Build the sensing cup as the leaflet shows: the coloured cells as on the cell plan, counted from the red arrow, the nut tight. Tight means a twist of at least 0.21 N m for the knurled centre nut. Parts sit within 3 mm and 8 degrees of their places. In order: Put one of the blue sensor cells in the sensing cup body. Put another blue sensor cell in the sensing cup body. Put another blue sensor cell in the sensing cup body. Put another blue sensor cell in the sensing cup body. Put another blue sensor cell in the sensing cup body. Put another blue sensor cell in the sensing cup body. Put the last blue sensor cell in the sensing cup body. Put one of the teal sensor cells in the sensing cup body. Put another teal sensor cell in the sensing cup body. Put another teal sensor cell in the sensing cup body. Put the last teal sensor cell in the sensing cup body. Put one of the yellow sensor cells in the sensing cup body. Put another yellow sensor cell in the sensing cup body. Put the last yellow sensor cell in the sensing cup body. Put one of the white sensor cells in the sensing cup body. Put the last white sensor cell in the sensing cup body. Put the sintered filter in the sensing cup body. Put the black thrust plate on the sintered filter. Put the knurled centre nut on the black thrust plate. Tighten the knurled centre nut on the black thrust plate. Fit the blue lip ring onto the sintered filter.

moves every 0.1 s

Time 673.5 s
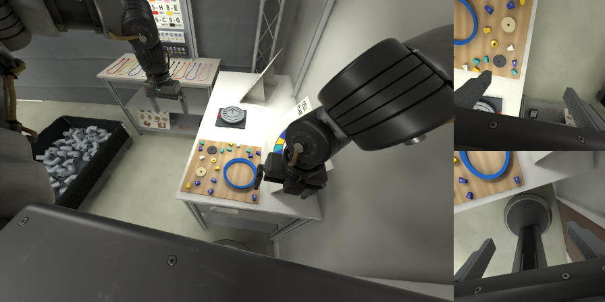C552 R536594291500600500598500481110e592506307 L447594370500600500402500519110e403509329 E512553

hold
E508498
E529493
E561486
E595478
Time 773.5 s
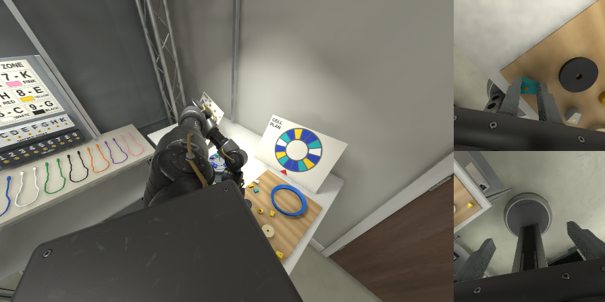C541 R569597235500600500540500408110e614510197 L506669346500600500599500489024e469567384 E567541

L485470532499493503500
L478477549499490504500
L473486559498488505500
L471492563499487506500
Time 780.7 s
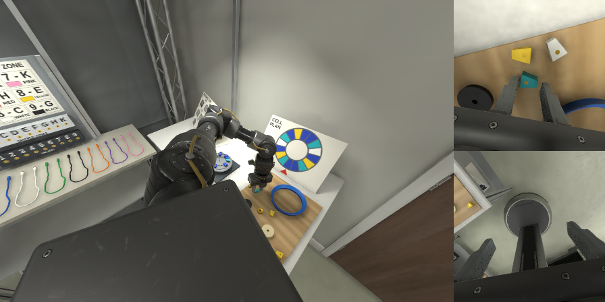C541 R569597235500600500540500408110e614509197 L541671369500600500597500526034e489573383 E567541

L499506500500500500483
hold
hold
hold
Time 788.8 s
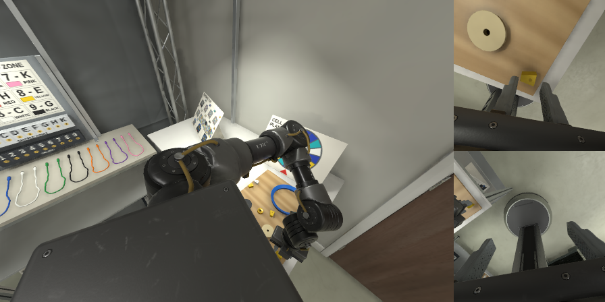C541 R569597235500600500540500408110e614510197 L553666296500600500582500442034e551572352 E567541

L500501500
L499505500
L498509499500499499500
L498511500
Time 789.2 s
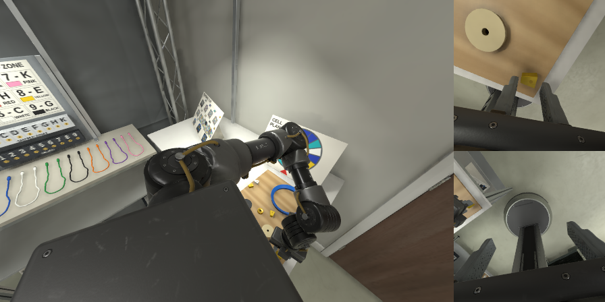C541 R569597235500600500540500408110e614510197 L553668296500600500582500443034e551574351 E567541

L499511500500499500500
L499509500
L500506500500500500483
L500503500
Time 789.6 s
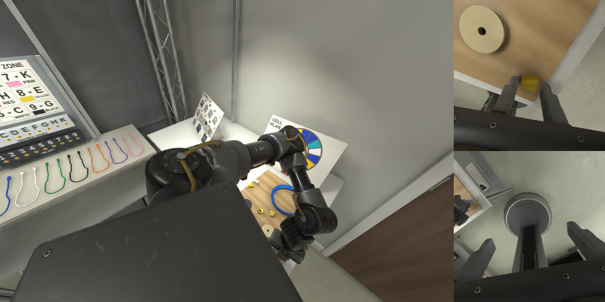C541 R569597235500600500540500408110e614510197 L553672296500600500582500443034e550577351 E567541

hold
hold
L500498500
L500490500
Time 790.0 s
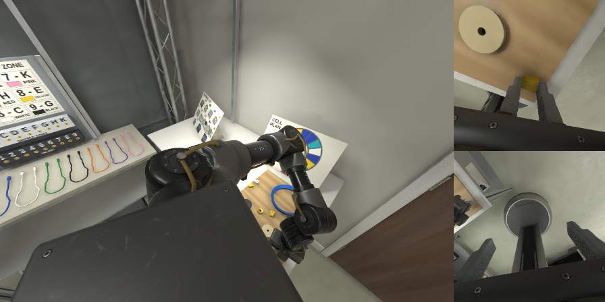C541 R569597235500600500540500408110e614510197 L553671296500600500582500443024e550577351 E567541

L499480502500500500493
L492472515499502500500
L484471530498505500500
L476478546497507499500
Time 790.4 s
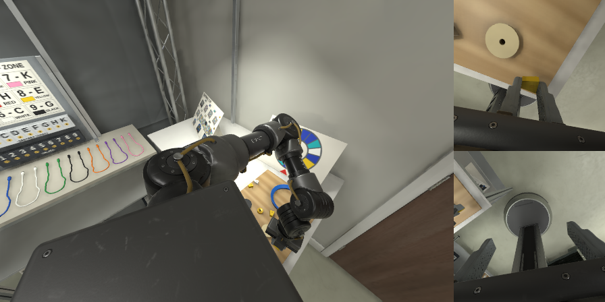C540 R569597235500600500540500408110e614510198 L549661304501600499580499440024e545570358 E567541

L470488556497508499500e434483556
L467495560497509499500e422486553
L468496560497509498500
L468495559497509498500
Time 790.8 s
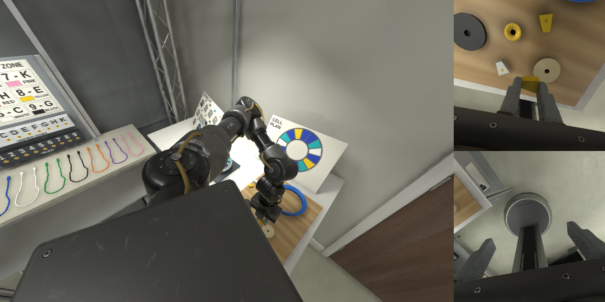C541 R569597235500600500540500408110e614509197 L537659326502600494572494431024e517563378 E567541

L469495559498509498500
L468495560498509498500
L468496560498509498500
L468495560497509498500
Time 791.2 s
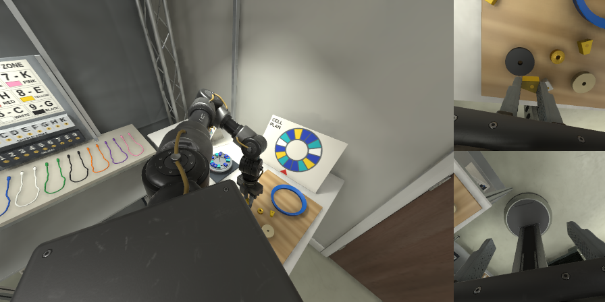C541 R569597235500600500540500408110e614509197 L526657346504600491565491424024e481559386 E567541

L469495560498510498500
L469495560498510498500
L469496559498510498500
L469495559498509498500
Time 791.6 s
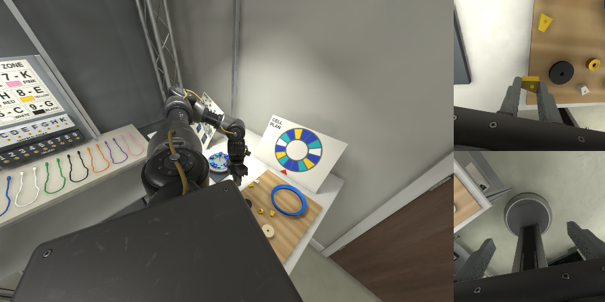C541 R569597235500600500540500408110e614509197 L512655372506599486553485416024e457556383 E567541

L468495560498509498500
L469495560498509498500
L469496559498509498500
L472497554498509497500
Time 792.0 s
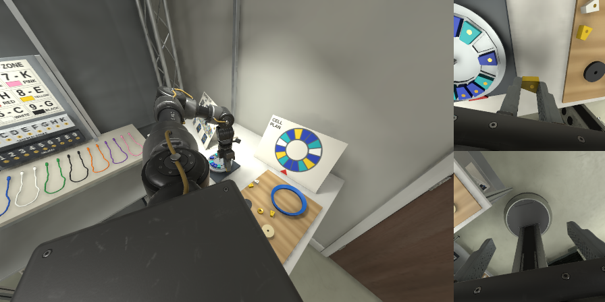C541 R569597235500600500540500408110e614509197 L499653395507598482542481412024e449555381 E567541

L475499546499508498500
L484504531500505499500
L492510516500503500500
L497509505
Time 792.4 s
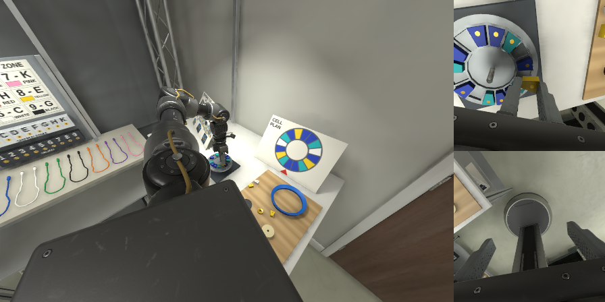C541 R569597235500600500540500408110e614509197 L493655406508598480536479409024e451555381 E567541

hold
hold
L500500499
hold
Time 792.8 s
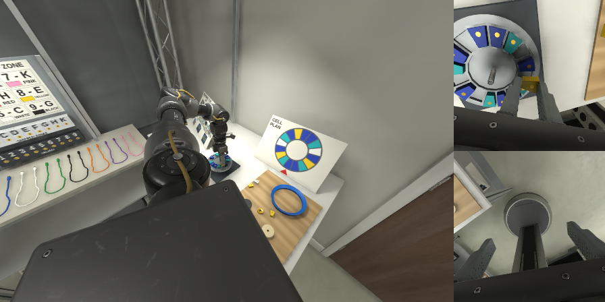C541 R569597235500600500540500408110e614509197 L493656406508598480536479409024e451556381 E567541

L501504499
L501509498
L501512498
L500511499
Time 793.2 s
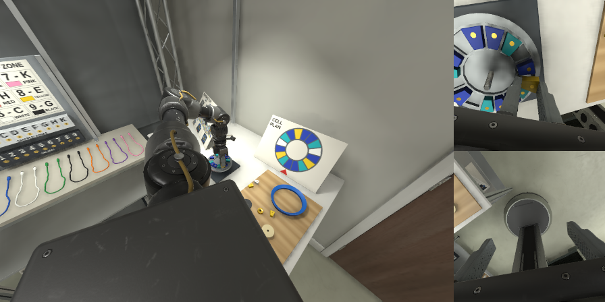C541 R569597235500600500540500408110e614509197 L494659405507598480536479409024e453556382 E567541

L499508501
L498504503501500500500
L498503504504500501500
L499503503509500503500
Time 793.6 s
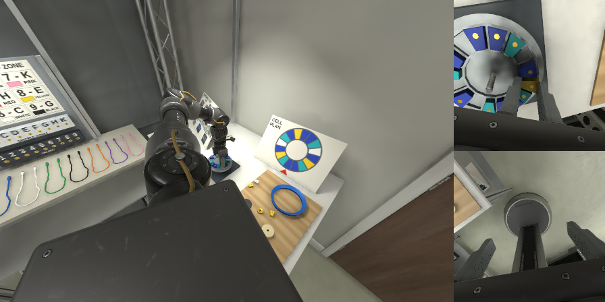C541 R569597235500600500540500408110e614510198 L493661407507598482536481409024e453557382 E567541

L500503500513500505500
L500503499514500505500
L500502499511500504500
L500502499
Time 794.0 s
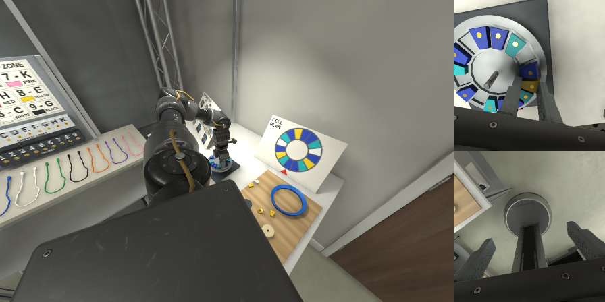C541 R569597235500600500540500408110e614509197 L493661406501600500537499407024e450556381 E567541

hold
hold
L500500500500500500500
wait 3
L500500500500500500510
L500500500500500500506
hold
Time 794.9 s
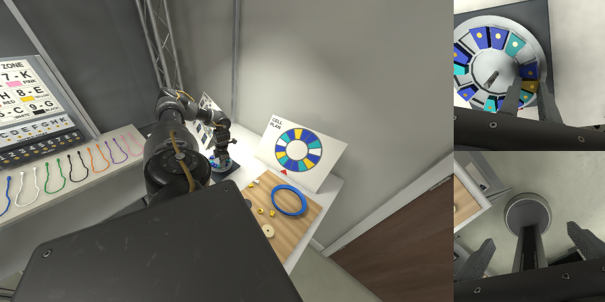C541 R569597235500600500540500408110e614509197 L493661406500600500537500407026e450556381 E567541

hold
hold
L501492498
L503484496500501500504
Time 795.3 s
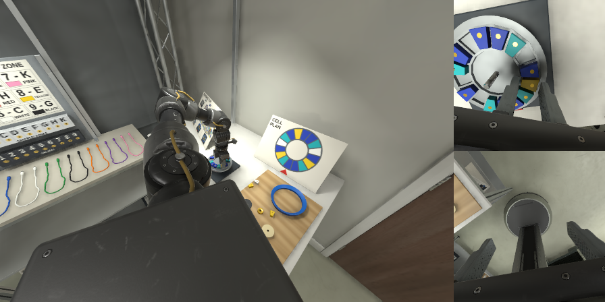C541 R569597235500600500540500408110e614509197 L493661406500600500537500407030e450556381 E567541

L515484483500505500500
L530492467500511500500
L541500453500515500500
L546504449500517500500
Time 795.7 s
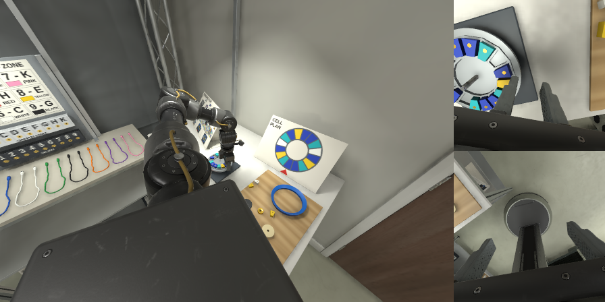C541 R569597235500600500540500408110e614509197 L501657398501600500528500404034e453556382 E567541

L547505448499517500500
L546505448499517500500
L545505448500517500500e552507507
L545506448500517500500e557507505
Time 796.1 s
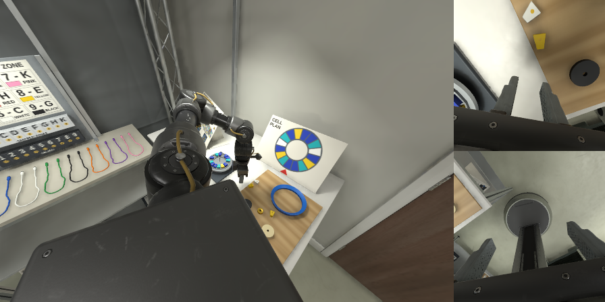C541 R569597235500600500540500408110e614509197 L520659376500600500503500400034e469559385 E567541

L547505449500517500500e562510501
L547505448499517500500e564513496
L546505448500517500500e566512492
L545505448500517500500
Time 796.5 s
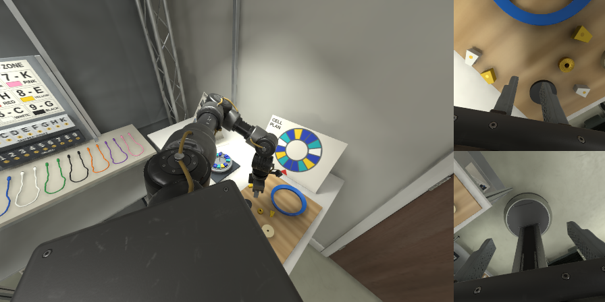C541 R569597235500600500540500408110e614510197 L539661356500600500480500402034e493563385 E567541

L542505451500516500500
L538505457500515500500
L527509470500510500500
L515513483
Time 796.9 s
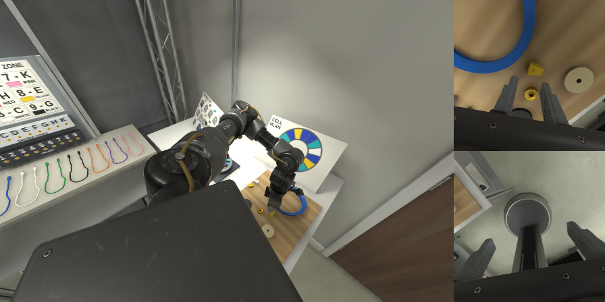C541 R569597235500600500540500408110e614509197 L553663340500600500462500408034e515568378 E567541

L504511494499502500500
L500506499
hold
hold
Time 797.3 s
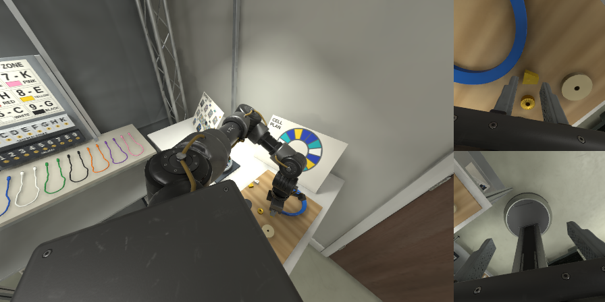C541 R569597235500600500540500408110e614509197 L555666338500600500460500408034e517570377 E567541

hold
hold
L499503499501499500500
L498507498501498500500
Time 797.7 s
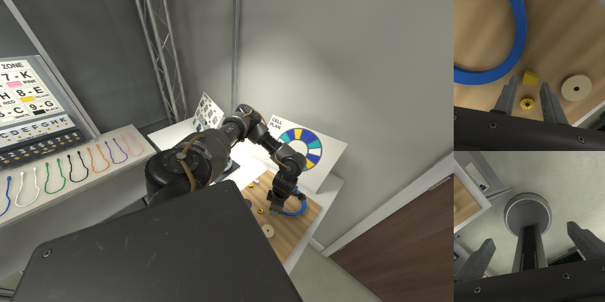C541 R569597235500600500540500408110e614509197 L555666339500600500460500408034e517570377 E567541

L498511498
L499512499
L499510500
L500506500500500500483
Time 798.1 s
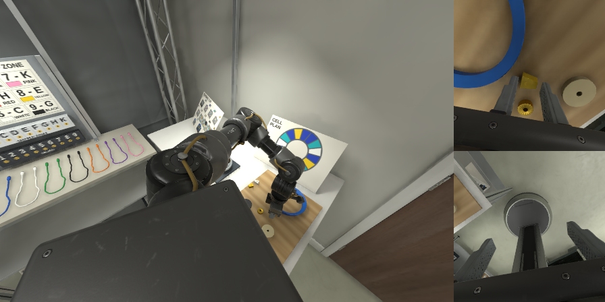C541 R569597235500600500540500408110e614509197 L554670338500600500462500408034e517573376 E567541

L500503500
hold
hold
L500498500
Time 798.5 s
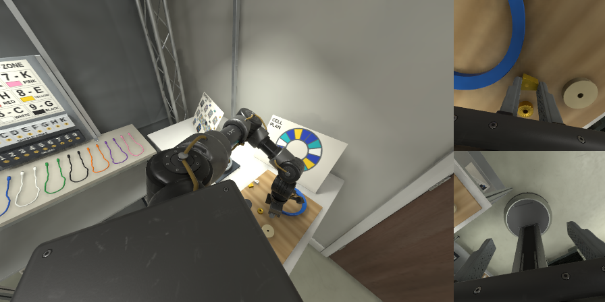C541 R569597235500600500540500408110e614509197 L554672338500600500462500408024e517573376 E567541

L500490500500500500493
L498479502500498500500
L487471513500491501500
L474469526500482502500e468475517
